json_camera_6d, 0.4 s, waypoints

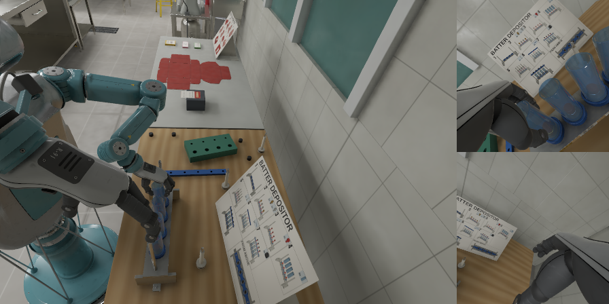R -160 92 335, -11 72 69, 98 19 -4, 96, tips 15 -12 123, 21 106 124, 4 106 125. L -242 141 856, -5 72 69, -99 5 -12, 34, tips 15 -22 124, 24 -70 125, 7 -71 125. Base. Camera 856, 11 -72 -69
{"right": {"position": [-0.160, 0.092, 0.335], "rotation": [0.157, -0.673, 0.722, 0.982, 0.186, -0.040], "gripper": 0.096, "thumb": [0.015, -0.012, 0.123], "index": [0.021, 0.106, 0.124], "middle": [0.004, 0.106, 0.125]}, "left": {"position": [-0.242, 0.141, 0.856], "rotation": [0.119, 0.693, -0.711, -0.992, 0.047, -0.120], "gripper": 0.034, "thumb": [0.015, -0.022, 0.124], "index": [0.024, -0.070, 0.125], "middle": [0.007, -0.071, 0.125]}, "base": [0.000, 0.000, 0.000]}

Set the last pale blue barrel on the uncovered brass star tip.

{"right": {"position": [-0.161, 0.092, 0.335], "rotation": [0.157, -0.673, 0.722, 0.982, 0.186, -0.040], "gripper": 0.096, "thumb": [0.015, -0.012, 0.123], "index": [0.021, 0.106, 0.124], "middle": [0.004, 0.106, 0.125]}, "left": {"position": [-0.238, 0.146, 0.861], "rotation": [0.119, 0.694, -0.710, -0.989, 0.016, -0.150], "gripper": 0.019, "thumb": [0.016, -0.033, 0.122], "index": [0.023, -0.064, 0.124], "middle": [0.006, -0.066, 0.123]}, "base": [0.000, 0.000, 0.000]}
